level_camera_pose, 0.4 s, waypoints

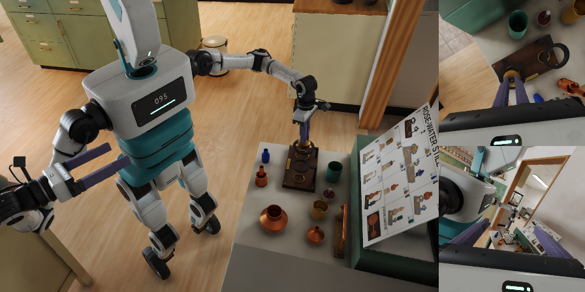R -318 568 570, 75 7 65, 64 -32 -70, 128. L 283 928 961, 7 100 -5, -58 0 -81, 15. Base. Camera 1050, -6 70 71, 100 8 0
R421642392575507565564468430128 L571732490507600495442500419015 B500500500

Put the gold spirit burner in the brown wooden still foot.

R421642393 L571742490507600495442500419000
